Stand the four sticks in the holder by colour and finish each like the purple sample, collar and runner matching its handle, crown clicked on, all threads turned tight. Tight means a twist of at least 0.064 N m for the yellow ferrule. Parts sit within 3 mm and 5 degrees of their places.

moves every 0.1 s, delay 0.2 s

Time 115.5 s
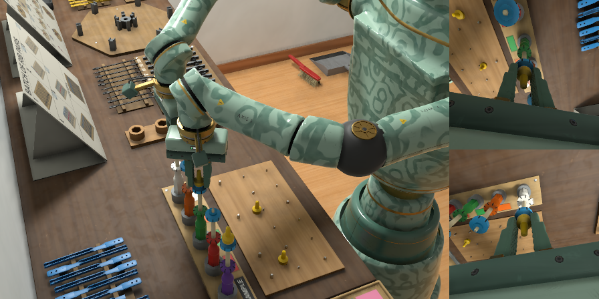C541 R473685470500600500481499598021e506611532 L487686435500600500406500533021e554638408

R501499500500558500500 L500499501500558501500
R501499500500558500500 L500499501500559501500
R501499500500558500500 L500499501500558501500
R500499500500558500500 L500499501500558500500
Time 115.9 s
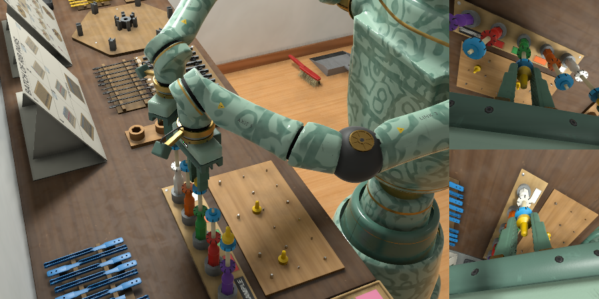C541 R473685470500600500565500576021e506611532 L487686435500600499467501594021e554642409

R500499500500558500500e503495497 L500499500500558500500
R501499501500559500500 L501499500501558500500e500506501
R501499501500558500500 L501499501500558500500
R500499500500553500500 L500499501500554501500
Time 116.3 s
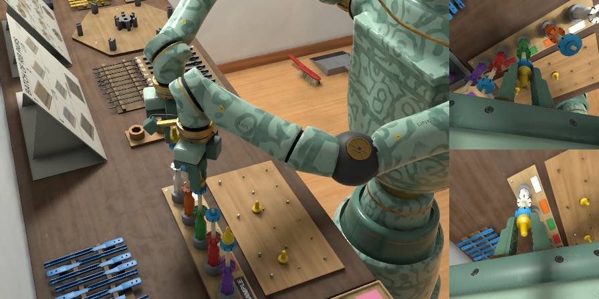C541 R473686470500600500600500497021e507610531 L487686435500600500553500585021e554646410

R500499500500533500500 L500499501500533501500
R501499500500512501500 L501499500500511500500
R501499501500502501500
L500500500
